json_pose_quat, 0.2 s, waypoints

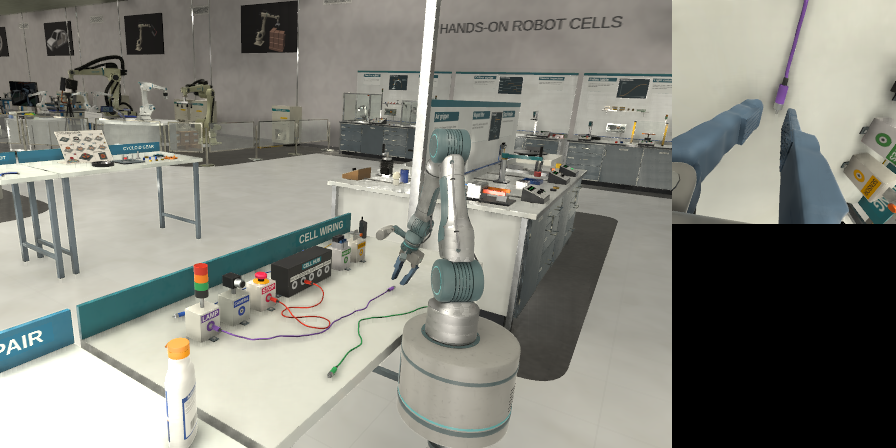R 311 -361 53, 33 -9 -94, 90 -27 34, 28. Base. Camera -143 1298 736, 38 -88 -27, -91 -41 4
{"arm": {"position": [0.311, -0.361, 0.053], "rotation": [0.138, 0.789, 0.589, 0.106], "gripper": 0.028}, "base": [0.000, 0.000, 0.000]}

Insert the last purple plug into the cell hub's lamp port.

{"arm": {"position": [0.312, -0.358, 0.053], "rotation": [0.134, 0.787, 0.593, 0.104]}, "base": [0.000, 0.001, 0.000]}
